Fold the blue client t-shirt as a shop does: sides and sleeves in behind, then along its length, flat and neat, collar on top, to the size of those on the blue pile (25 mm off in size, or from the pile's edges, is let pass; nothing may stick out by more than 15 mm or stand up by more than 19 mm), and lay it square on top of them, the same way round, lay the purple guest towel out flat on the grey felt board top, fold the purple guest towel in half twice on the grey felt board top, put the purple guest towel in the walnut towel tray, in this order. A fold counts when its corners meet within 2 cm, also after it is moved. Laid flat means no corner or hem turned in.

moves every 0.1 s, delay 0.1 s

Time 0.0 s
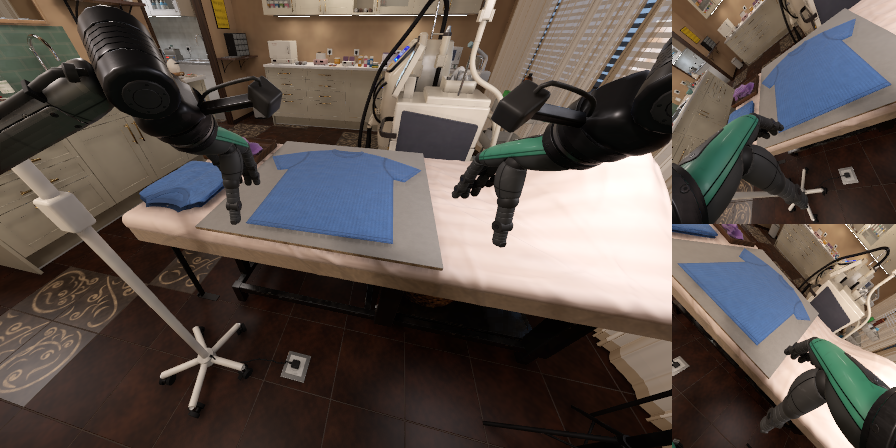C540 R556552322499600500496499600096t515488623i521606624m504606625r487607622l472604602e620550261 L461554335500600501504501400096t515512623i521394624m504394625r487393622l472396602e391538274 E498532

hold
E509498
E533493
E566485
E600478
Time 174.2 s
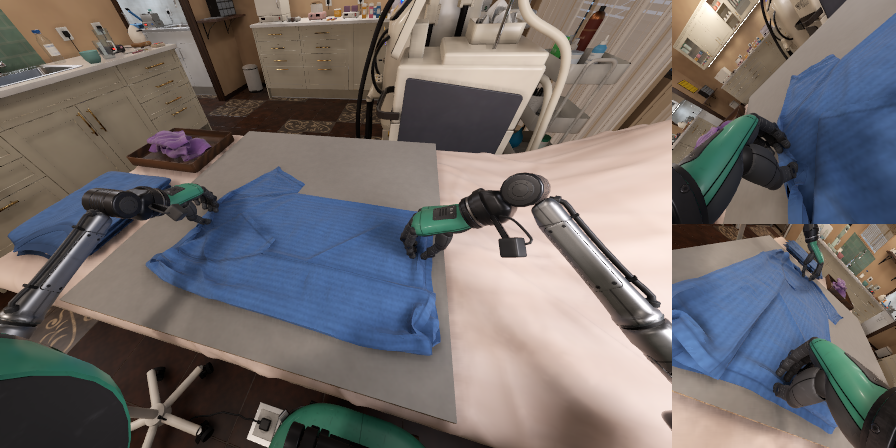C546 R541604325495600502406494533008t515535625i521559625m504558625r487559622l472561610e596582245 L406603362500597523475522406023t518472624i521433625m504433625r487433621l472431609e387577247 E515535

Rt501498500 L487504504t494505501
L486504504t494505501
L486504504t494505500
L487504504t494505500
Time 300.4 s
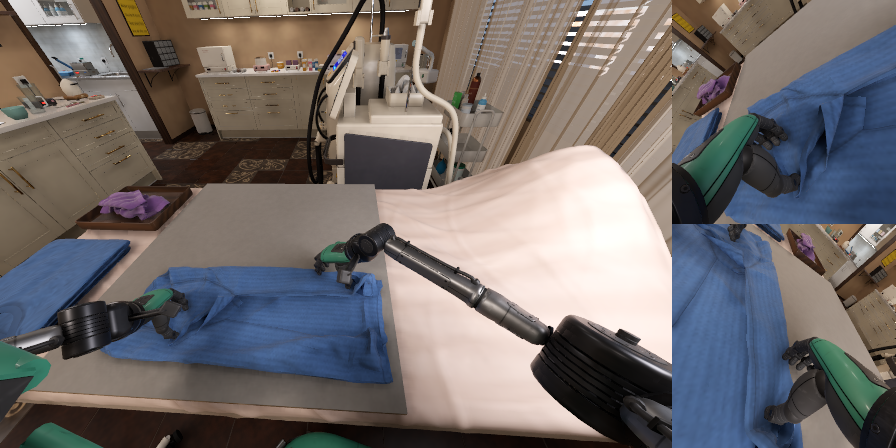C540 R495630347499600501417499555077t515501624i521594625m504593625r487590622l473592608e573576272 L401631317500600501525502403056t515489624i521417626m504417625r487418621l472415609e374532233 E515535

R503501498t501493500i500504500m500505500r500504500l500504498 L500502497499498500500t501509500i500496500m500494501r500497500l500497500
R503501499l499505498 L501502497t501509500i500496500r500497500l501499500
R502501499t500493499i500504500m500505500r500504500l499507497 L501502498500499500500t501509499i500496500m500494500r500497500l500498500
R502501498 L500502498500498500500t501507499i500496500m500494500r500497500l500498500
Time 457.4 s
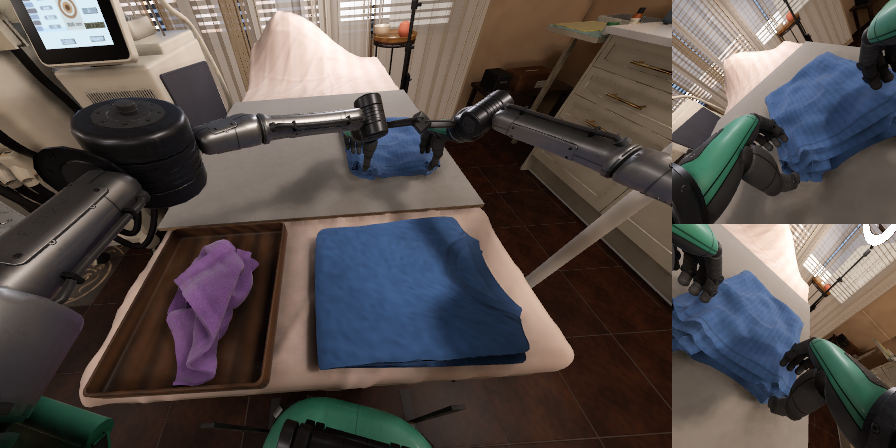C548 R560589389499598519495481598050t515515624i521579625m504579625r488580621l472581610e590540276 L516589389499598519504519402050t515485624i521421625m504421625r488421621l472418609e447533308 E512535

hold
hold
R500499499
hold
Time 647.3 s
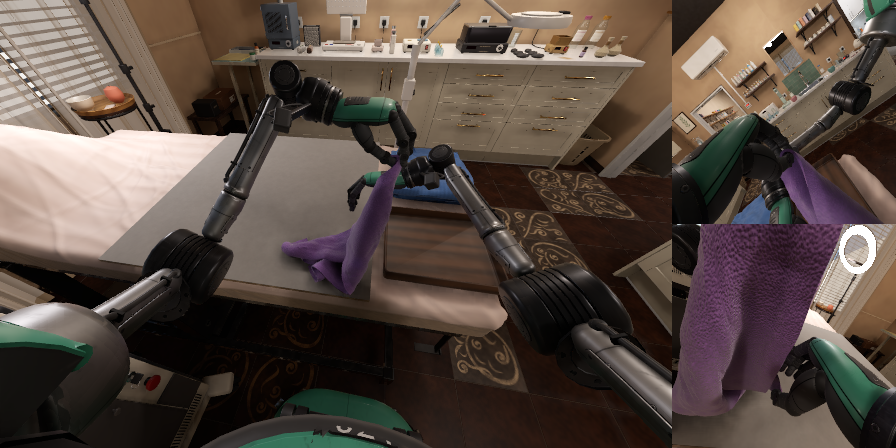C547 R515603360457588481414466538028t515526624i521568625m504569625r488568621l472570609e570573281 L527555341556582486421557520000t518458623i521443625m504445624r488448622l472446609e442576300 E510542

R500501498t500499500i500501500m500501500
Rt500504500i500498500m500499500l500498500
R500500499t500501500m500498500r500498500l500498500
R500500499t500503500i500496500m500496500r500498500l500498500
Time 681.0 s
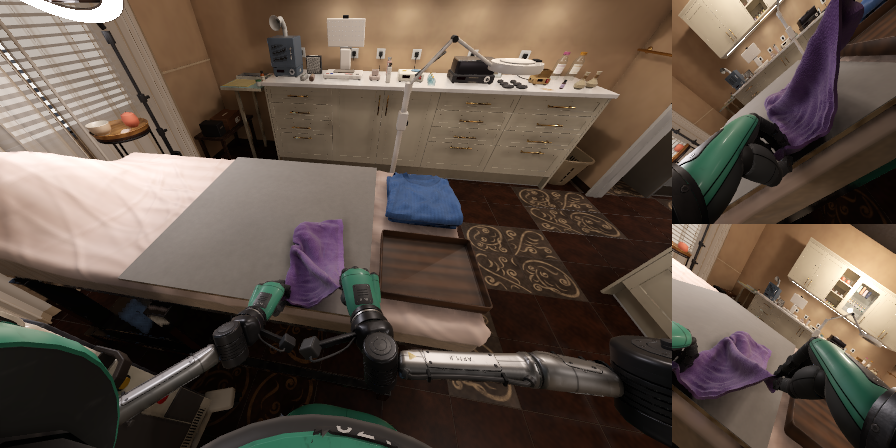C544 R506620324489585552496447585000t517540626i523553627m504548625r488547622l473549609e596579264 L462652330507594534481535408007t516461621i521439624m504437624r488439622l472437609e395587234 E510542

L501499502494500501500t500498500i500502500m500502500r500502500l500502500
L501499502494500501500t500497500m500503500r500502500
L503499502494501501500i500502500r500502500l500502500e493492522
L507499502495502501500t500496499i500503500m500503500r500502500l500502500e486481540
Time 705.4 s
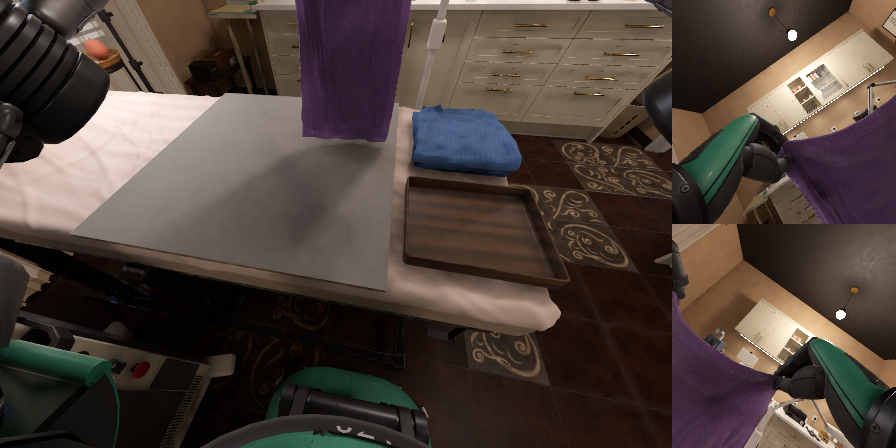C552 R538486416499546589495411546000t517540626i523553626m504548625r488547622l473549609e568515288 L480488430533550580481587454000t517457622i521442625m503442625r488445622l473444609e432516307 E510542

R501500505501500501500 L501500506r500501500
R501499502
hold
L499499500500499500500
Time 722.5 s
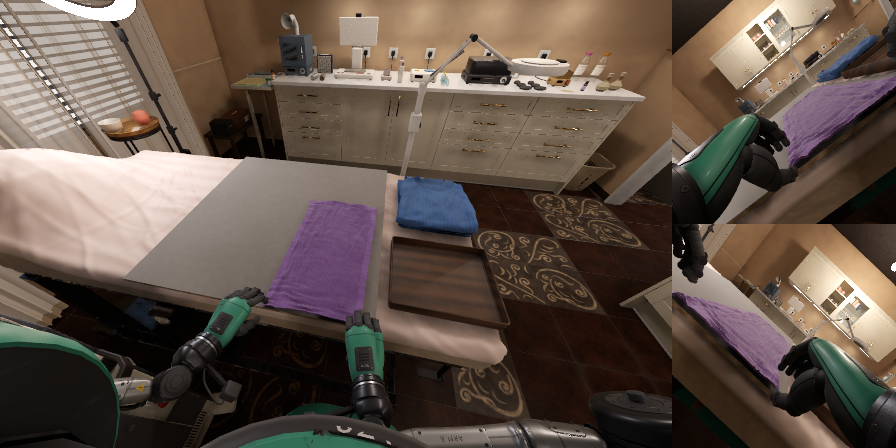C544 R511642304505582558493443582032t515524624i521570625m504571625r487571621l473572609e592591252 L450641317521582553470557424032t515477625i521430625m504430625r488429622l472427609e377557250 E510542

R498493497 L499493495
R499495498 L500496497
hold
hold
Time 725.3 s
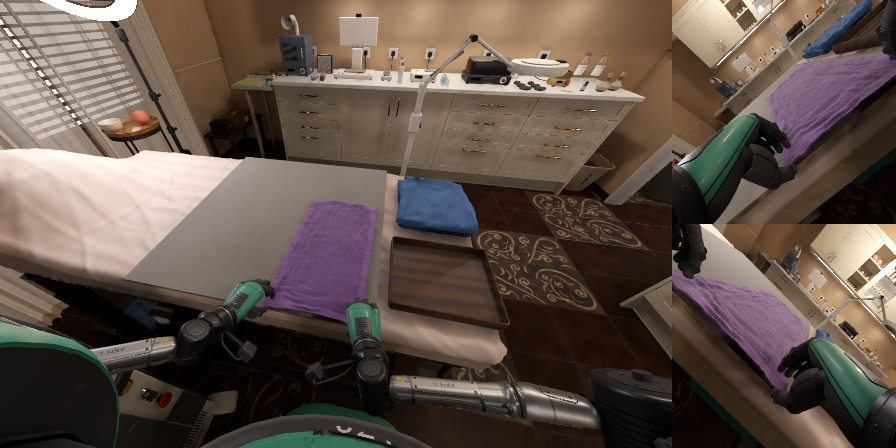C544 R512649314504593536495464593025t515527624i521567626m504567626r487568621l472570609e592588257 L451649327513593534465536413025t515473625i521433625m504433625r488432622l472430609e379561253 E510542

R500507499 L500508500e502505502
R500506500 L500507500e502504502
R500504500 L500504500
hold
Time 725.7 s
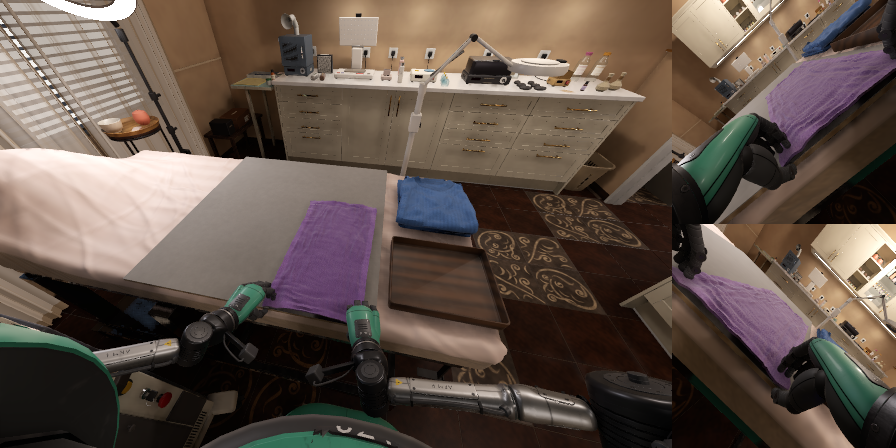C544 R512652314504593536495464593025t515527624i521567626m504567626r487568621l472570609e592589257 L451652327513593534465536413025t515473625i521433625m504433625r488432622l472430609e379563253 E510542

hold
hold
R500501500 L500501500
R500503500 L500502500
L500502500
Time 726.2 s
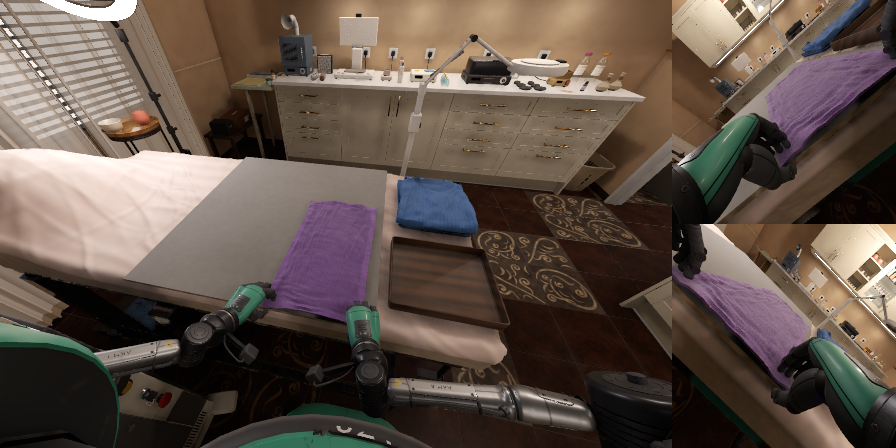C544 R512652314504593536495464593025t515527624i521567626m504567626r487568621l472570609e591589257 L451653327513593534466536413025t515473625i521433625m504433625r488432622l472430609e380564253 E510542

hold
Rm500501500
Rm500501499
hold
L500502500m500501500
L500503500
L500503500
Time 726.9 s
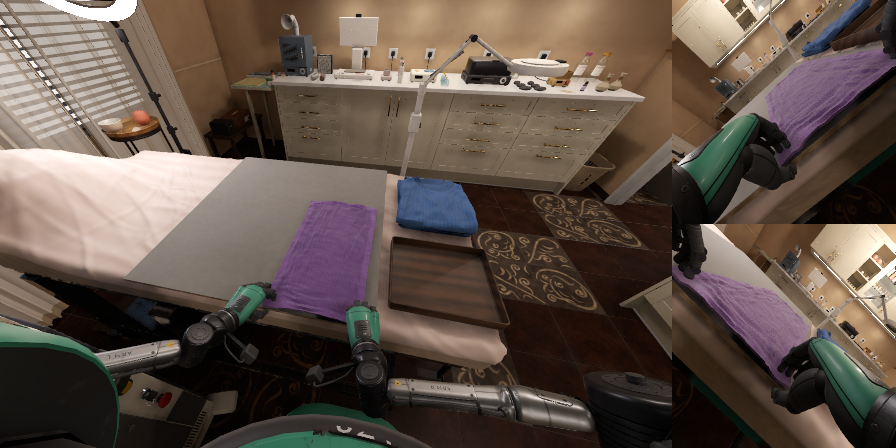C544 R512652314504593536495464593026t515527624i521567626m504568625r487568621l472570609e591589257 L451653327513593534466537414025t515473625i521433625m504433625r488432622l472430609e380564253 E510542

Ri501500499m500499500
L500503500
Rm500499501
Ri500499500
R500500499 L500503498
R500501498 L499503496
R499501496 L499503495
R499501495i499498500m500498499 L499502495
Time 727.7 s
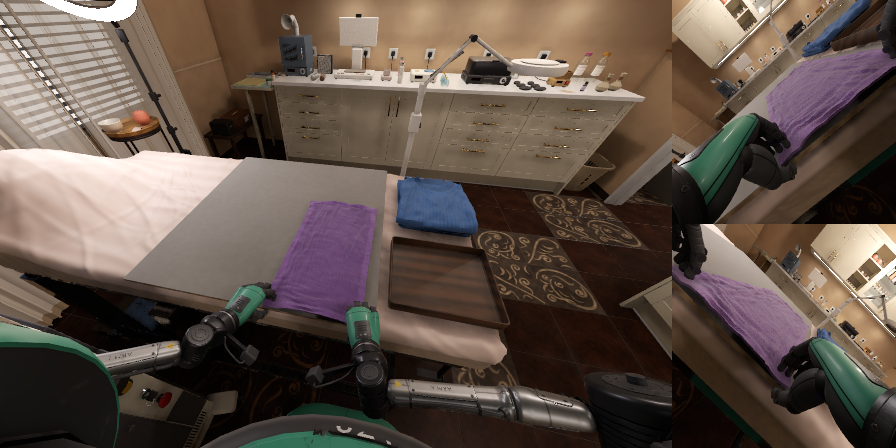C544 R512652314504593536495464593026t515527624i522568625m504568626r487568621l472570609e591589257 L451653326513593534466537414026t515473625i521432626m504432626r488432622l472430609e380564253 E510542

R499501495 L499502495
R499501495m500497499 L499502494m500504499
R499500495m500497499 L499502494i499503500m500505499
R499500495i500497500 L499502494
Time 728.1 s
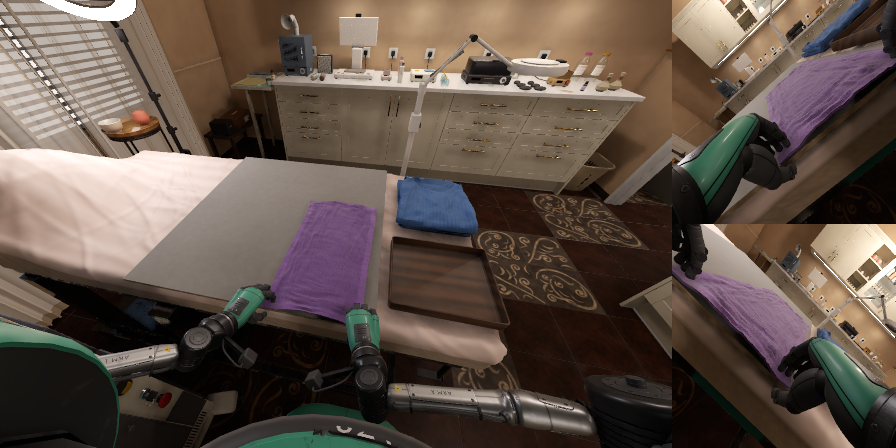C544 R512652312504593536495464593026t515527624i521568625m504568626r487568621l472570609e591589256 L450653325513593534466537414027t515473625i521431626m504430626r488432622l472430609e379563252 E510542

Li500503499m500506498
Li500504499m500506498
Rm500497499 Lm501507498
Li500503499
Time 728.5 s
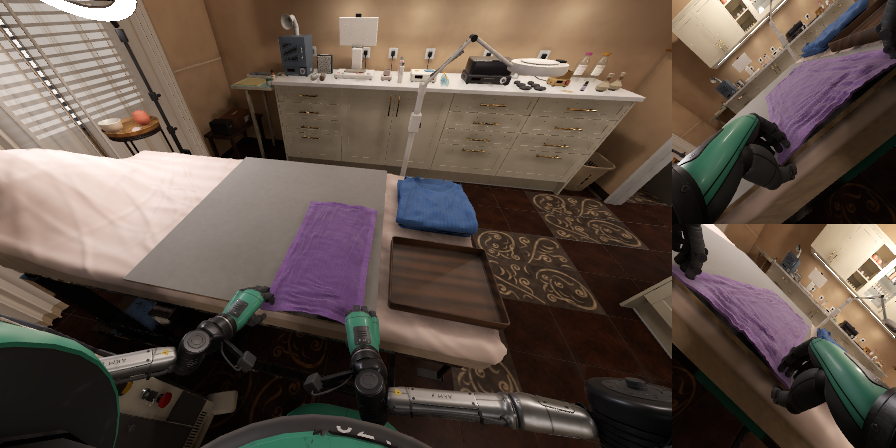C544 R511652311504593536495464593025t515527624i521567626m504567625r487568621l472570609e591590255 L450653324513593534466537414026t515473625i521433626m504432625r488432622l472430609e379563252 E510542

Rt500503500i500495499m500496500r500498500l500497500 Lt500497500i500505499m501503499r500503500l500503500
R500501501t500504499i500496499m500499500r500493500l500493500 L499501500t500495499i500503499m500501499r500506500l500506500
R500501503t500508498i500494498m500498499r500493500l500493500 L500501501t500498500i500502500m499500500r500502500l500502500
R501501503t500503500i500495500m500496500r500497500l500497500 L500500502t500497500i500504500r500503500l500503500
R501500504t500501500i500497500m500499501r500498500l500498500 L500500503499500500500t500497500m500499500r500504500l500504500
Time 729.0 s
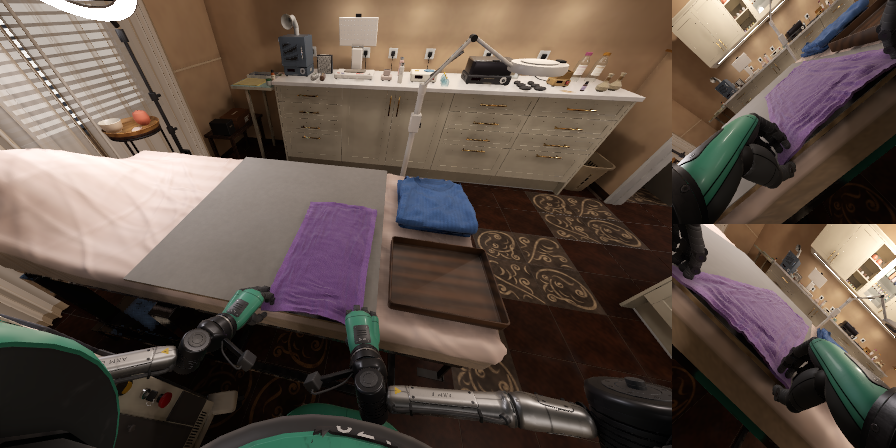C544 R511652312504593536495464593017t515533623i521565625m504564624r487561621l472563609e591590256 L450653324513593534466537414021t515470624i521434625m504433625r488436622l472434609e379563253 E510542

R500499505494500500500t500497501i500499500 L501499505495500502500t500496500i500505500
R500499506489501499500t500502501i500495500m500496501r500496500l500496500e500494510 L501498506490500504500t500496500i500505500r500504500l501504500
R501498507487500499500m500496500 L501498506487500505500t500496500i500505500m500499501
R501498507487500499500t500505500i500495500m500495500r500495500l500495500 L501499506488500505500t500498499i500501499r500500499l501500500
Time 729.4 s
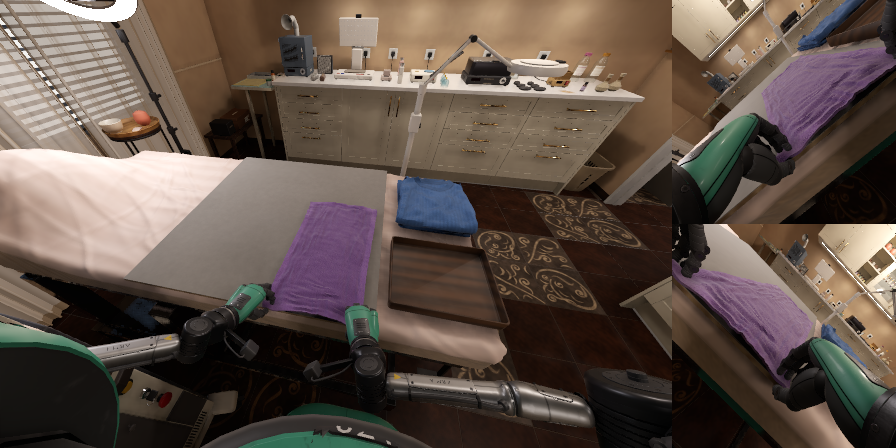C544 R511651313504596527496473596013t515532625i521561626m504561625r487559622l472560610e591588258 L451652326510596525464528411015t515466625i521439626m504432625r488441622l472439609e379562255 E510542

R501499506t500506500i500494500m500495500r500495500l500494500 L501499505493500503500t500492498i500504499m500503500r500500499l500500499
R501500505t500505500i500495500m500496500r500495500l500494500 L501500504t501487496i500506498m500504499
R501501503t500505500i500495500m500496500r500495500l501494500 L501500503t501487496m500504499l499501500
Rt500507499i500494499m500495500r500495500l501494500 Lt501488496i500506498m500503499r500501501
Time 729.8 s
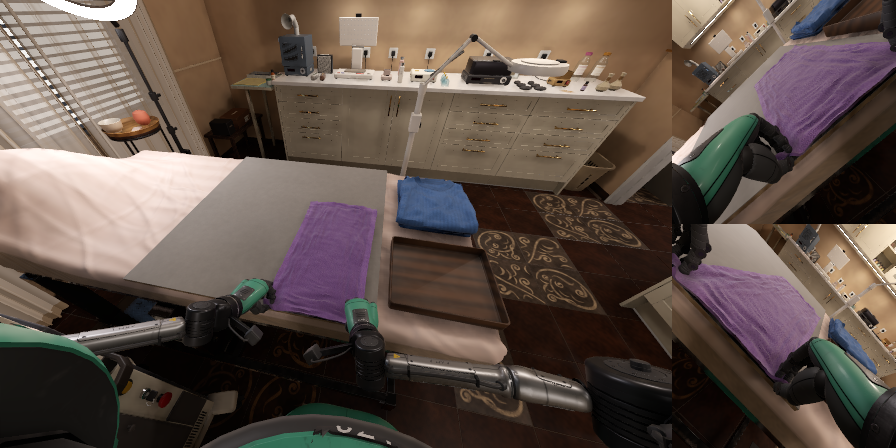C544 R511651315505598518495482598003t515537625i521554626m504555625r487553622l472554610e591586260 L451651327507598517464519409008t516462624i521443625m504435625r488441621l473440608e379560258 E510542

Rt500508499i500494499m500495500r500495500
Rt500504499i500496499m500494500
R501502501500500500500t500506498m500498499 Lr500501500
Rt501513496i499493498m501496498 Lm500502500
Rt501518494i499491496m501496497
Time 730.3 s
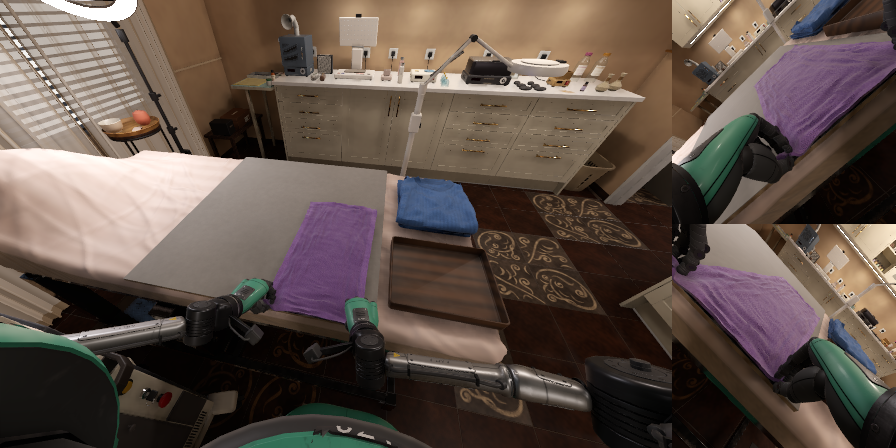C544 R511650315505598519495481598001t515537626i521553626m504552626r487547622l473548610e591586261 L451651327507598517464518409007t516462624i521444624m504436624r488443622l472440609e380561259 E510542

Rt502521493i499489496m501495497 Ll501501500
R500502500
hold
R500501500m500494498 L501500501
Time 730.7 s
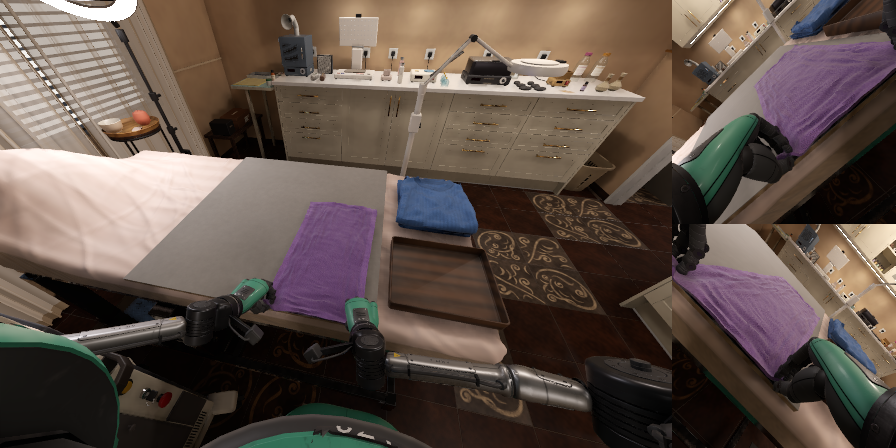C544 R512651315505598519495481598000t515538626i521553626m504553626r487547622l473548610e591586261 L451651327507598517464518409007t516462624i521444624m504436625r488443622l473441609e379561259 E510542

R500498500501500500500 L501497501501500499500
R501494501502500500500t501520493 L501492502503500499500
R501488501503500500500 L500487502503500499500
R501481502503500500500 L500481502503500499500t500494498i499504500r500501500
R501476502503500500500e505493504 L500477501503500499500t500498499i499502500m501500500
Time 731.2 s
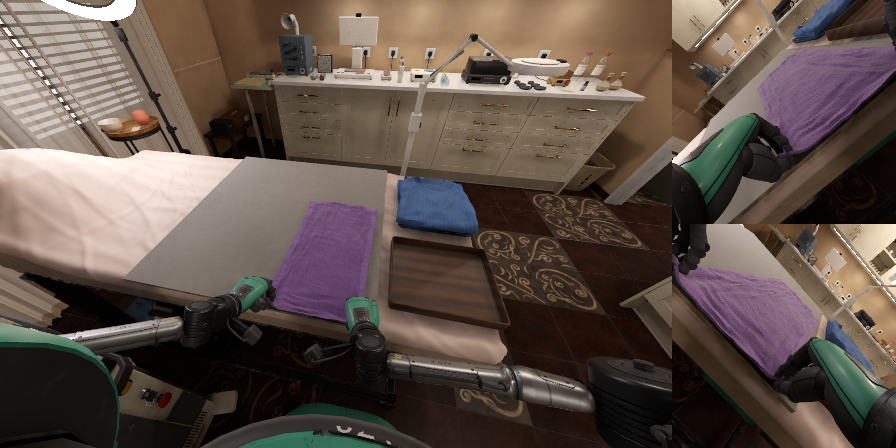C544 R512648315505598521495479598000t515538625i521553626m504552626r487547622l473548610e592586260 L451648327508598520464521409005t516460623i521444624m504436625r488443622l473441609e379559258 E510542

R501473503503500500500e506492505 L500474502503500499500
R501472504503500501500e505492504 L500473503503500499500t500497499m500501500l500501500
R501473504503500500500e505493504 L500473505503500499500
R502473505503500500500e504493504 L501473505502501499500
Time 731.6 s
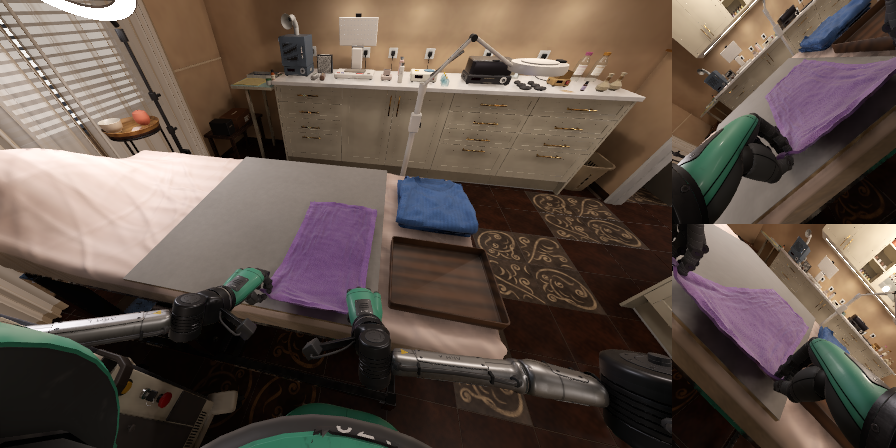C544 R512637316504597525495475597000t515539625i521553626m504552626r487547622l473548610e594583261 L451638328509597524464526410006t516460623i521443625m504435625r488444622l473442609e377551259 E510542

R501473505503500500500e504493505 L501473505502500499500
R501473506503500500500e503492505 L501473506502500499500
R501473507e503492505 L501473507502500499500
R501474507502500500500e503492505 L501473507502500499500
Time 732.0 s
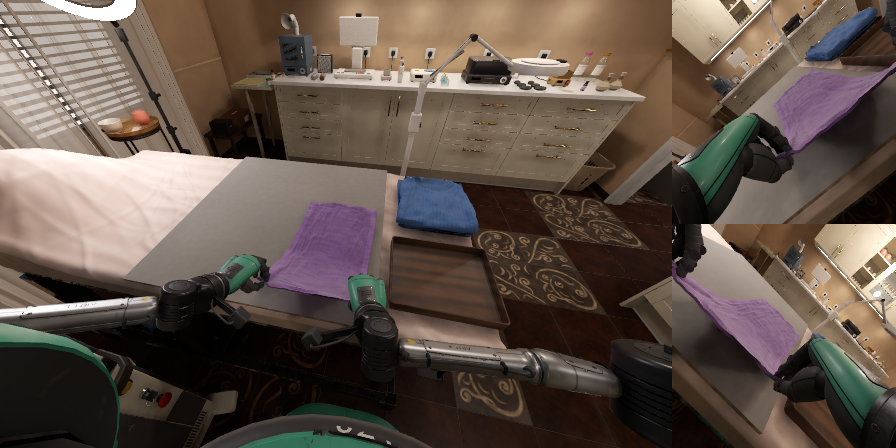C544 R512626318504595530495471595000t515539625i521553626m504552626r487547622l473548610e596580263 L452627331511596527464529411005t516460623i521443625m504436625r488444622l473442609e375542259 E510542

R502473507e502492506 L501473506502500499500
R502474506502500500500e502492506 L501473506502500499500
R501473506502500500500e502492506 L502473506502500499500
R501476506502500500500e501493506 L501476506
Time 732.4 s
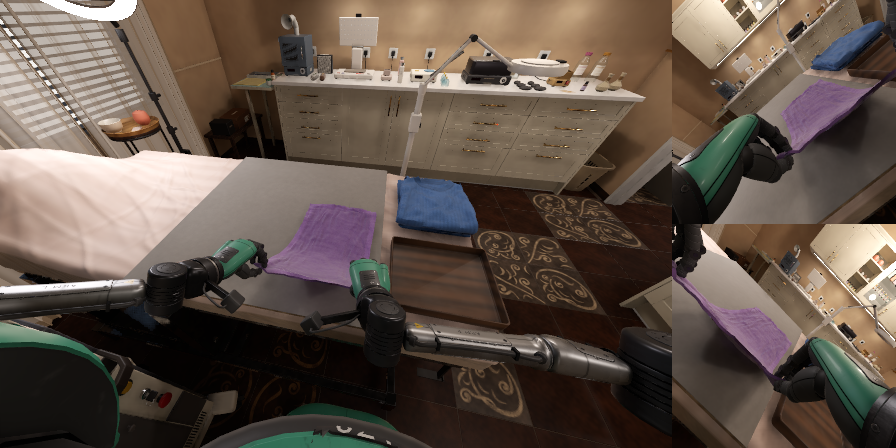C544 R513615321504595532495468595000t515539625i521553626m504552626r487547622l473548610e597577266 L452616333512595530465532412005t516460623i521443625m504436625r488444622l473442609e375534260 E510542

R501479505e501494506 L501479505501500500500
R501485504501500500500e500495504 L501484504501500500500
R500488503 L501488503
L500494501
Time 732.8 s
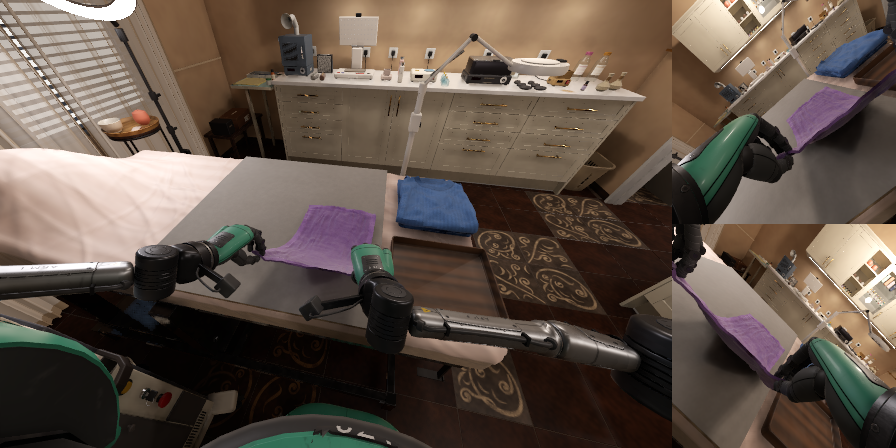C544 R513606323504594534495466594000t515539625i521553626m504552626r487547622l473548610e598574268 L453607336512594531465534413005t516460623i521443625m504436625r488444622l473442609e375527259 E510542

R500498500
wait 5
L500500500
hold
hold
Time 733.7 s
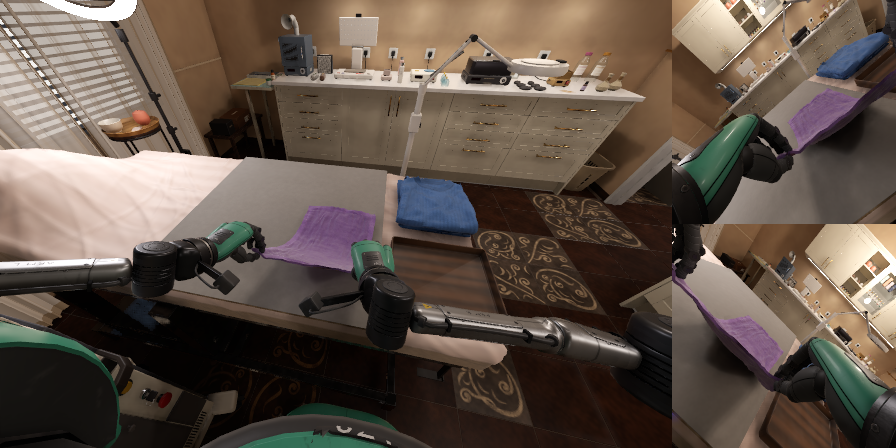C544 R513605324504594534495466594000t515539625i521553626m504552626r487547622l473548610e597574268 L453605336513594531465534413005t516460623i521443625m504436625r488444622l473442609e375527259 E510542

hold
B492500500
B478500500
B462500500
B451500500
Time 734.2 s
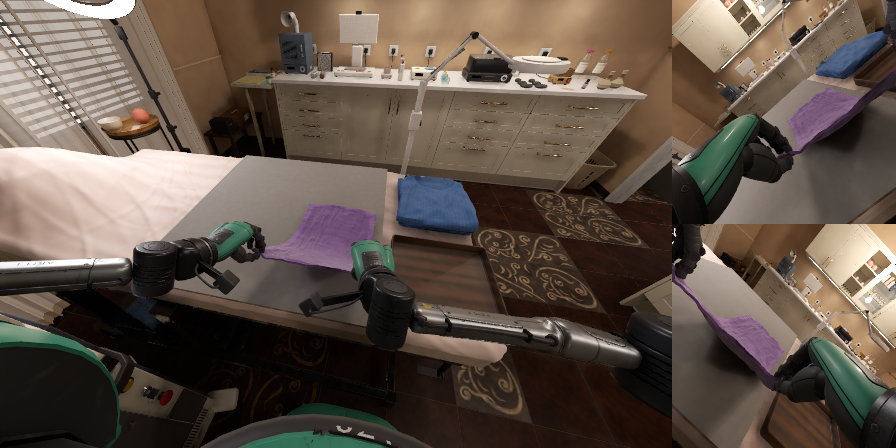C544 R513606323504594533495467594000t515539625i521553626m504552626r487547622l473548610e597573265 L453606335512594531465533412005t516460623i521443625m504436625r488444622l473442609e375526257 E510542

B443500501
B440500501
B443500500
B451500500
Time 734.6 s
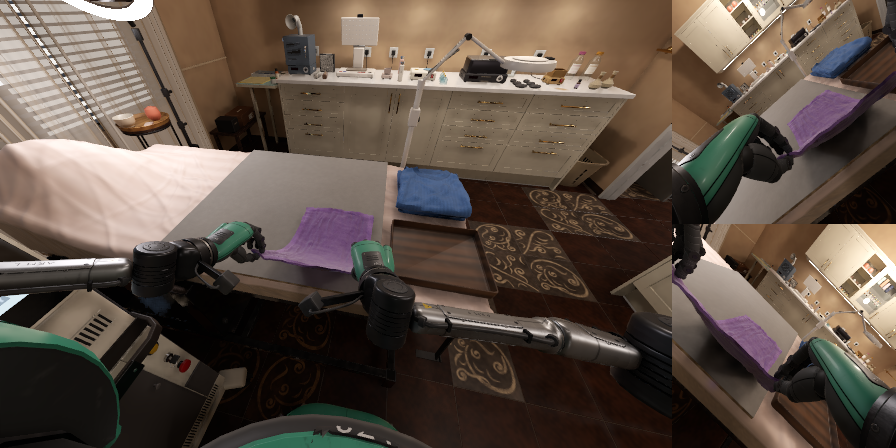C544 R513605324504594534495466594000t515539625i521553626m504552626r487547622l473548610e598574269 L453605336513594532465534413005t516460623i521443625m504436625r488444622l473442609e376527260 E510542

L500501503500500500500 B463500500
B477500500
hold
L501502505
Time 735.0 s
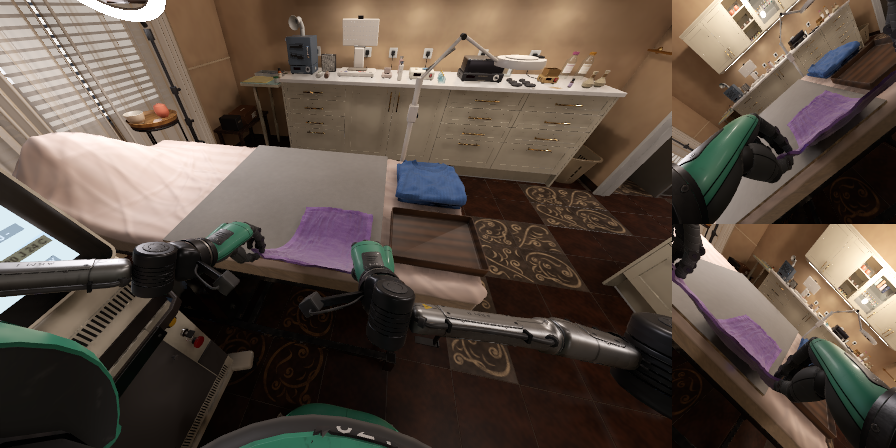C544 R513604324504594535495465594000t515539625i521553626m504552626r487547622l473548610e598574270 L453605337513594532465535413005t516460623i521443625m504436625r488444622l473442609e376527261 E510542

hold
hold
hold
hold
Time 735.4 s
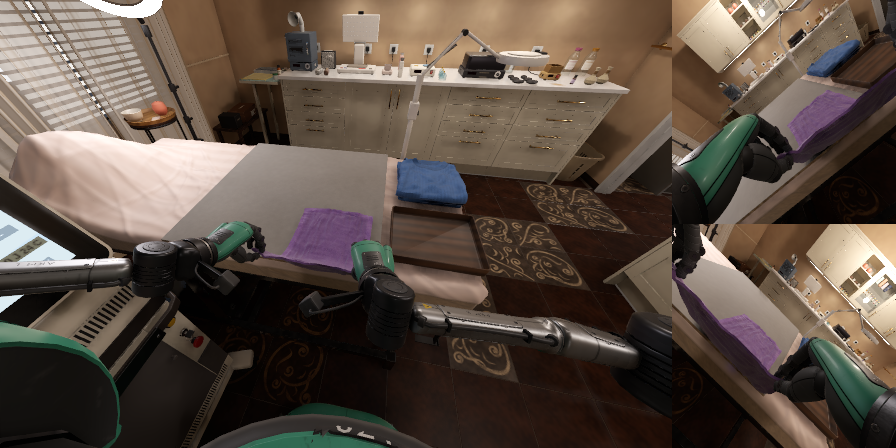C544 R513605323504594534495466594000t515539625i521553626m504552626r487547622l473548610e597574267 L453606336513594531465534413005t516460623i521443625m504436625r488444622l473442609e375527258 E510542

hold
hold
hold
hold
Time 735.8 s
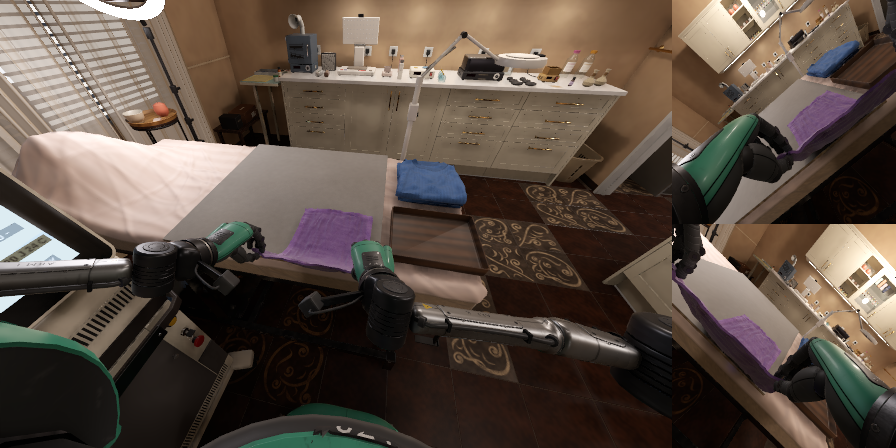C544 R513605324504594534495466594000t515539625i521553626m504552626r487547622l473548610e598574268 L453605336513594532465534413005t516460623i521443625m504436625r488444622l473442609e376527260 E510542

hold
hold
hold
hold
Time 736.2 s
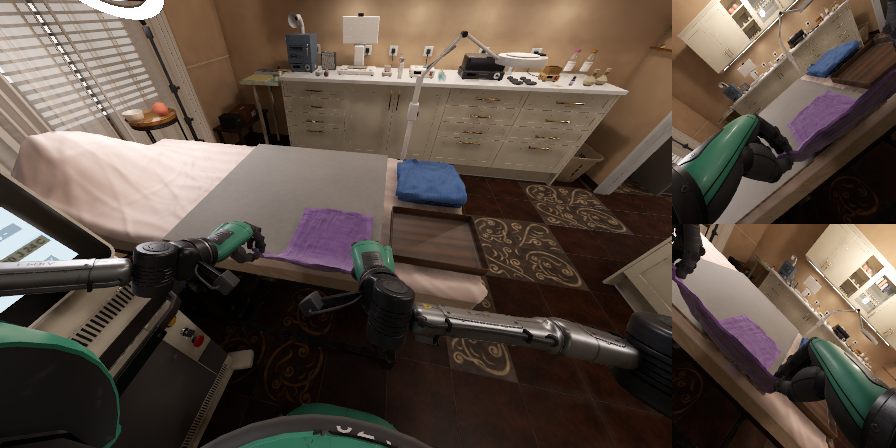C544 R513605324504594534495466594000t515539625i521553626m504552626r487547622l473548610e598574268 L453605336513594532465534413005t516460623i521443625m504436625r488444622l473442609e375527259 E510542

hold
hold
hold
B505500500
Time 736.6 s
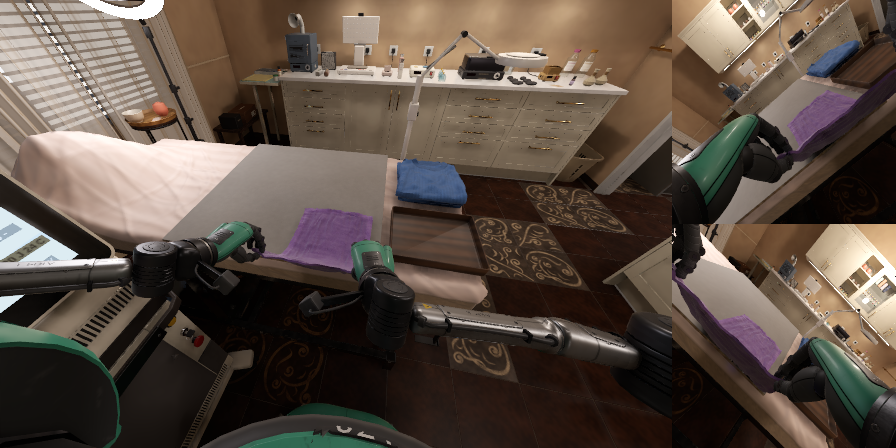C544 R513605324504594534495466594000t515539625i521553626m504552626r487547622l473548610e597574268 L453606336513594532465534413005t516460623i521443625m504436625r488444622l473442609e375527259 E510542

B512500500
B521500500
B528500500
B534500500
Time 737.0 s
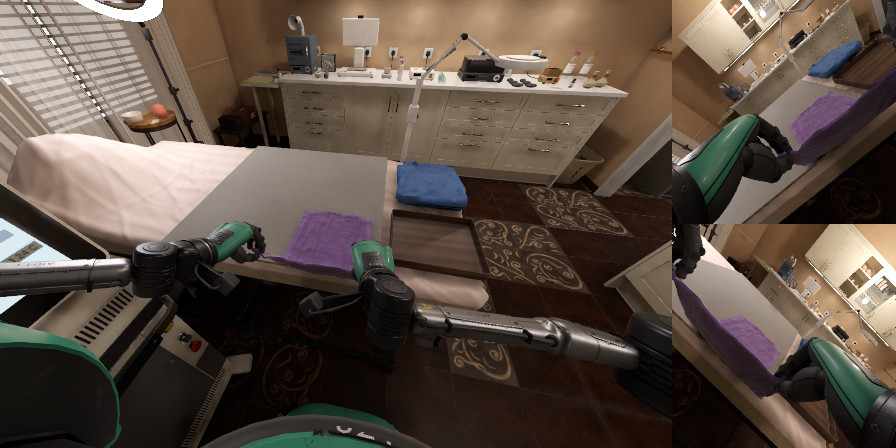C544 R513605324504594535495466594000t515539625i521553626m504552626r487547622l473548610e597574268 L453605336513594532465535413005t516460623i521443625m504436625r488444622l473442609e375527259 E510542

B539500500
B541500500
B542500500
B541500500
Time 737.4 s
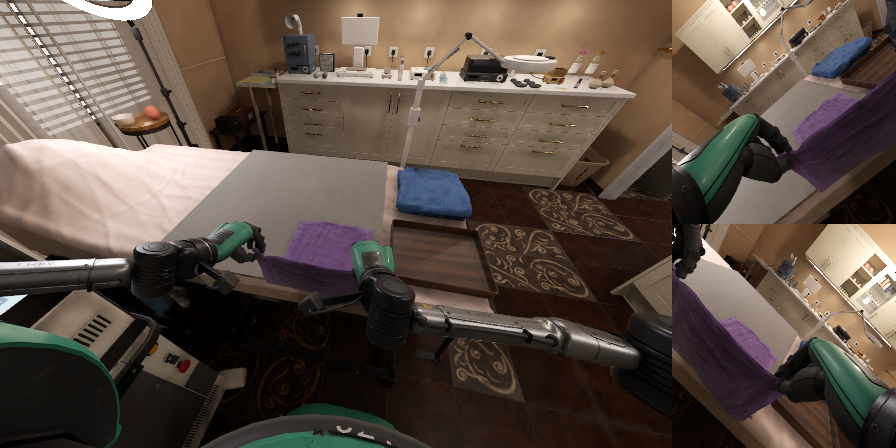C544 R513605324504594534495466594000t515539625i521553626m504552626r487547622l473548610e597574266 L453605336513594532465534413005t516460623i521443625m504436625r488444622l473442609e375527257 E510542

B538500500
B534500500
B528500500
B521500500
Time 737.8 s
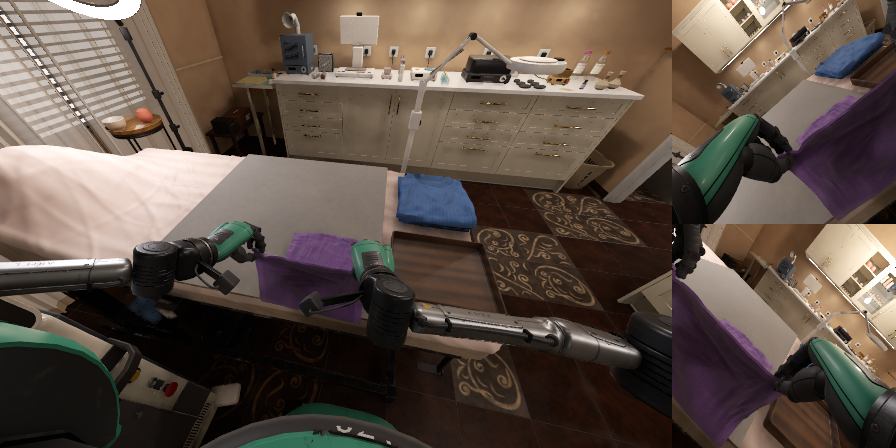C544 R513605324504594534495466594000t515539625i521553626m504552626r487547622l473548610e597574266 L453606336513594532465534413005t516460623i521443625m504436625r488444622l473442609e375527257 E510542

B512500500
hold
hold
hold
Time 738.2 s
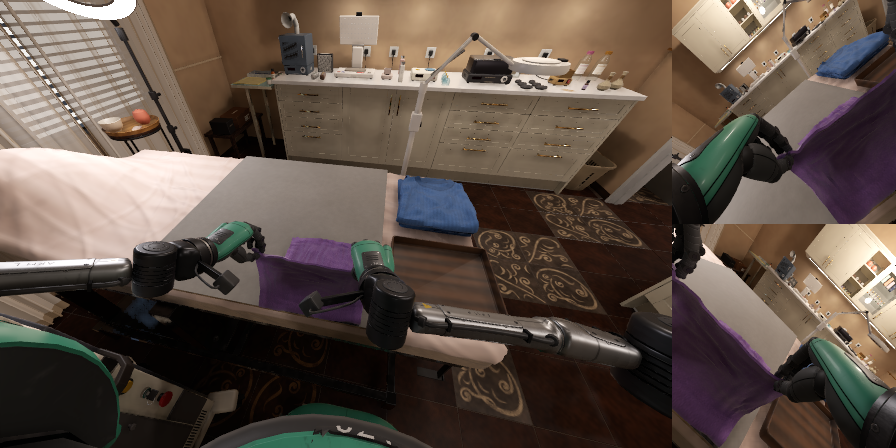C544 R513605324504594534495466594000t515539625i521553626m504552626r487547622l473548610e597574267 L453606336513594531465534413005t516460623i521443625m504436625r488444622l473442609e375527259 E510542

hold
hold
hold
hold
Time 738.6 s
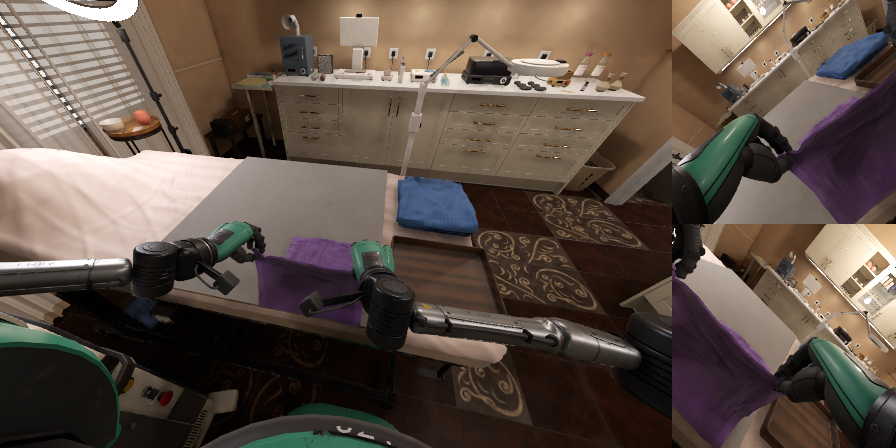C544 R513605324504594534495466594000t515539625i521553626m504552626r487547622l473548610e597574268 L453606336513594532465534413005t516460623i521443625m504436625r488444622l473442609e375527259 E510542

hold
hold
hold
hold
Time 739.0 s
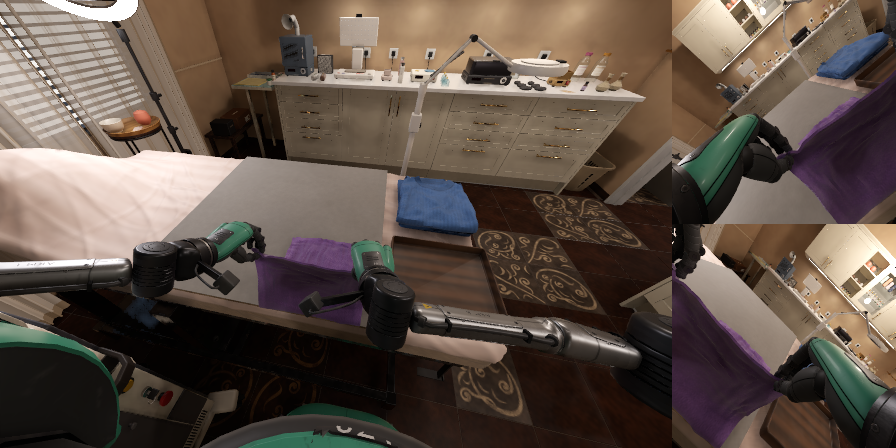C544 R513605324504594534495466594000t515539625i521553626m504552626r487547622l473548610e598574268 L453605336513594532465534413005t516460623i521443625m504436625r488444622l473442609e375527259 E510542

hold
hold
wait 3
R501500504499500500500 L501500504499500500500
R502501509498500500500 L502501509498500501500
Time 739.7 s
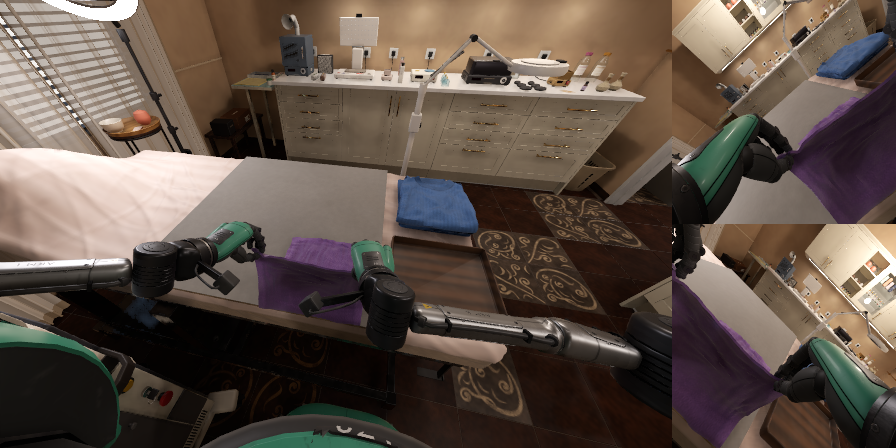C544 R513605324504594534495466594000t515539625i521553626m504552626r487547622l473548610e598574268 L453605336513594532465534413005t516460623i521443625m504436625r488444622l473442609e375527259 E510542

R503503515497500500500 L504502515497501501500
R503504519496500500500 L504504520497501502500
R504506524495500500500 L505505524496501502500
R505507527495501500500 L506506527495501502500
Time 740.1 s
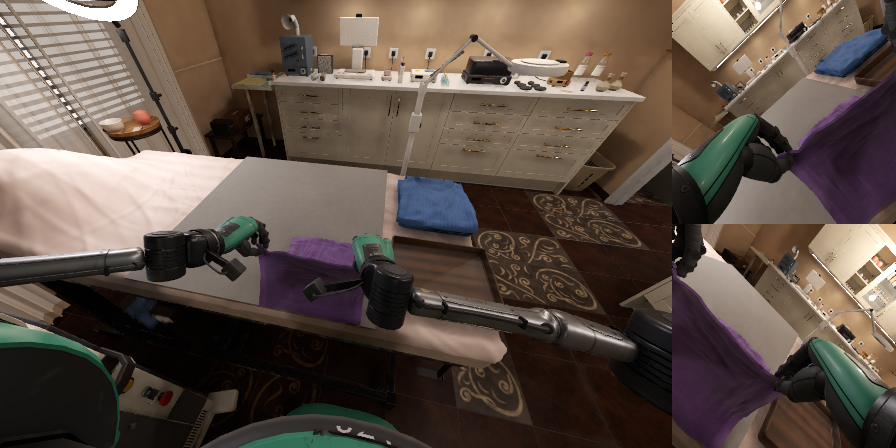C544 R514606329504595530495470595000t515539625i521553626m504552626r487547622l473548610e597573269 L454607342511595528464530412005t516460623i521443625m504436625r488444622l473442609e375535261 E510542

R505509528495501500500e496494508 L506507528495501502500
R505509527494500500500 L507509527494501503500t500496499i500503499
R506511527493500500500 L507510527494502503500
R506512526493500500500 L507512527494502503500t500495499i500504499
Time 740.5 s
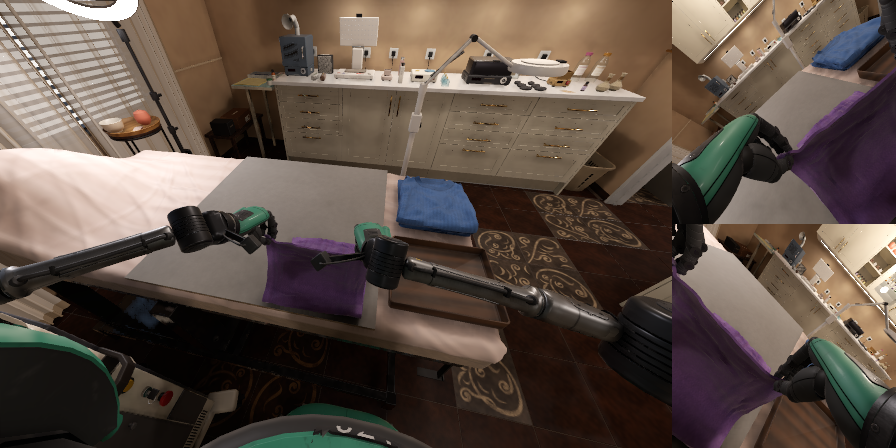C544 R517610340504597522496478597000t515539625i521553626m504552626r487547622l473548610e595571272 L456610353509598520462522410005t516460623i521443625m504436625r488444622l473442609e380556265 E510542

R505514525494500500500 L506513526494501503500t500494498m500502499
R505515524494500499500 L505515524494500503500t500492497i500505498
R505518523494500499500 L505517522495500503500t501490497i500506498m500503499r500501500
R504519522494500500500 L504519521495500503500i500507498
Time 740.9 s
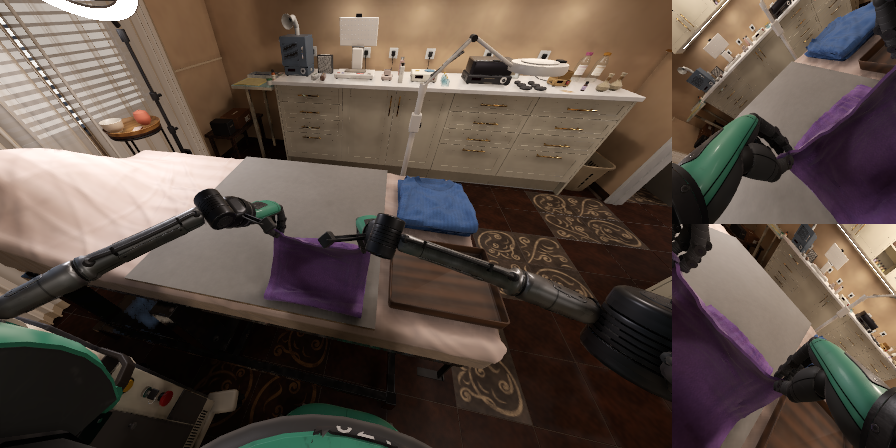C544 R519616351505599512496488599000t515539625i521553626m504552626r487547622l473548610e591570275 L459616363505599510460512409005t516459623i521443625m504436625r488444622l473442609e389568273 E510542

R504521520494500500500 L504520520495500503500t501489496m500503499
R504521519494500500500 L504521520494500503500m500503499l500501500
R504522519493500500500 L504522519494500503500t500488496i499508497
R504522519493501500500e483498510 L504522519494500503500
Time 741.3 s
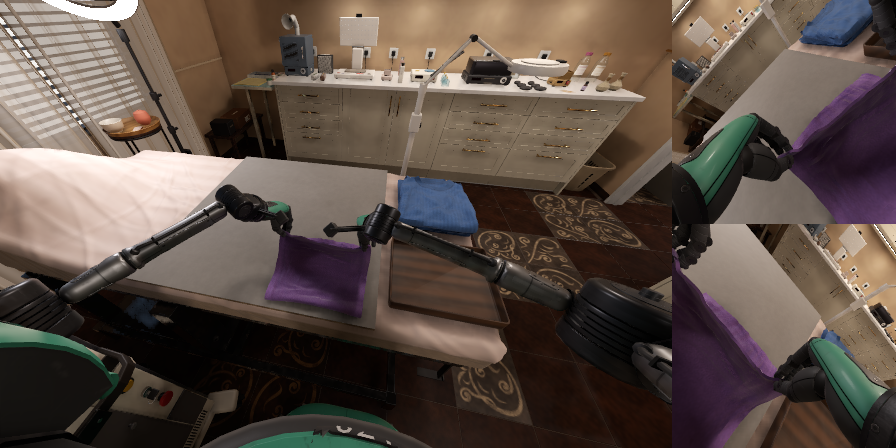C544 R520624359505600503496498600000t515539625i521553626m504552626r487547622l473548610e586571278 L460624371501600502459502409004t516459623i522443626m504437625r488445622l473443609e398574281 E510542

R504522518493500499500 L504522518494500503500m501503499r500501500
R504522517494500499500 L504522517494500503500m501504499
R503521515494500500500 L503520515495500503500i499509497
R503519512494500500500 L503518513495499502500l500501500
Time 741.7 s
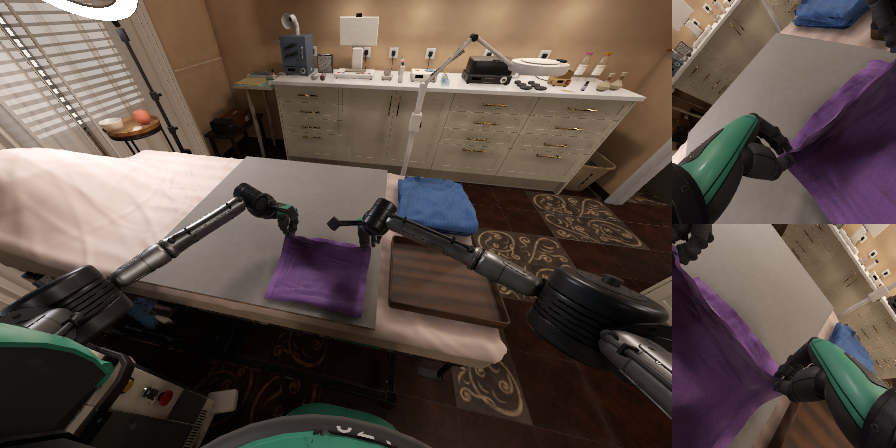C544 R522634366506600492496508600000t515539625i521553626m504552626r487547622l473548610e577571282 L462634379497600492459492409004t516459624i521443625m504437625r488445622l473443609e409577289 E510542

R502514509495500500500 L502514509496499502500
R501509506497500500500 L502510506497500502500t500492497i500507498m500503499
R501504503 Lt500496499i500505499m500502500
Lm500502499
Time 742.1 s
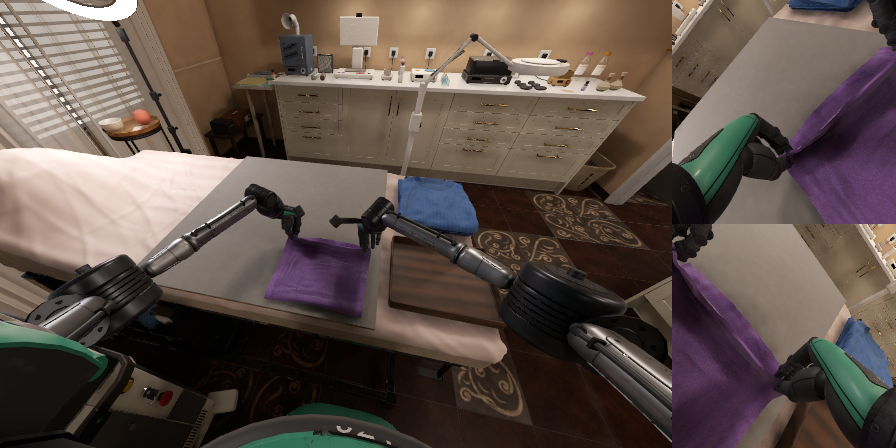C544 R523640370505599484496516599000t515539625i521553626m504552626r487547622l473548610e570571285 L463640383494599485460484410004t516459624i521443626m504437625r488446622l473444609e417578294 E510542

Lr500501500
Lt500494498m500503499l500501500
L499500500
hold
